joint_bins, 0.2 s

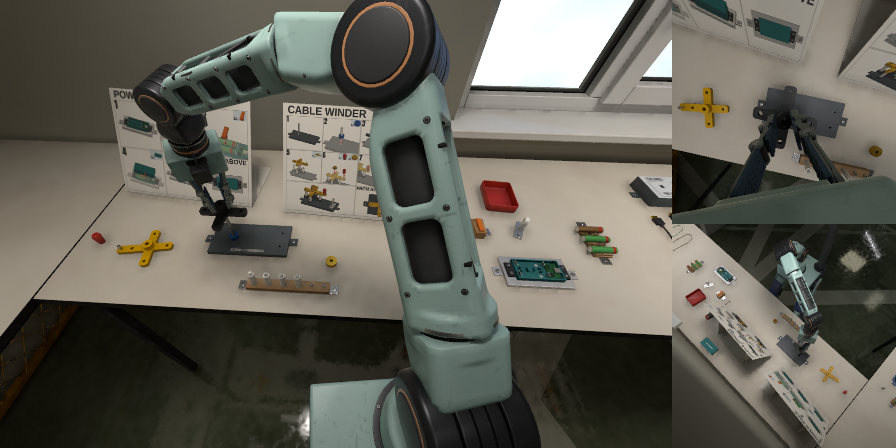R joints -7 42 53 86 -43 62 -131, 490 375 951, 18 6 -98, 34 -94 0, 23. Torso joints 295. Base. Camera -3 130 1427, 65 -4 -76, -6 -100 0

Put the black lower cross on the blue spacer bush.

127 130 126 130 126 124 130 0 128 128 128 128
